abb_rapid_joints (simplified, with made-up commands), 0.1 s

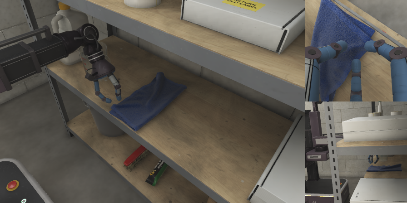R joints 1 77 77 -32 -91 -89, 638 -142 577, -3 -53 -85, 3 85 -53, 34, tips 0 -25 147, 21 13 147, -21 12 147. Torso joints 305. Camera 223 -709 1176, 55 50 -67, 67 -74 1
MoveAbsJ [1.1,77.4,77.4,-32.1,-90.9,-89.4], v10, fine, tool0;
g_MoveTo 33.8;
Set_thumb [0.0,-25.3,146.9];
Set_index [21.5,12.5,146.6];
Set_middle [-21.1,12.4,146.7];
Set_torso [305.1];

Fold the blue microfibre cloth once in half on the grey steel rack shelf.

g_MoveTo 33.9;
Set_thumb [0.0,-25.6,147.0];
Set_index [21.9,13.0,146.7];
Set_middle [-21.4,12.7,146.8];
Set_torso [302.2];
